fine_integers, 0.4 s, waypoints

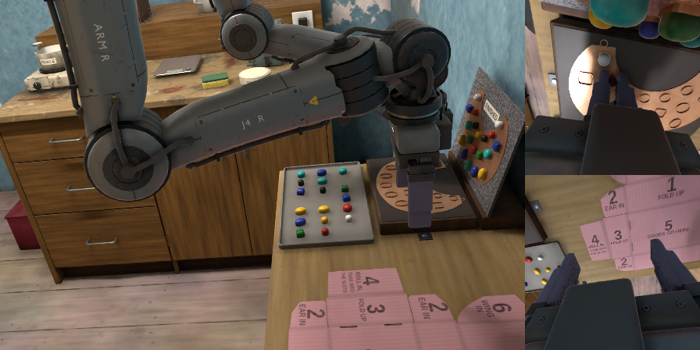R 358 -173 201, 0 0 -100, 0 -100 0, 94. L 452 198 49, 0 0 -100, 0 -100 0, 12. Base. Camera 247 -813 609, -13 87 -48, 99 7 -13
35818,-17298,20085,31416,-1,0,9400,45168,19757,4922,31401,-27,-63,1185,0,0,0

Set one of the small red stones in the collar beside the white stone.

35817,-17302,20107,31416,-1,0,9400,45226,19757,4914,31416,0,1,2685,-32,12,0
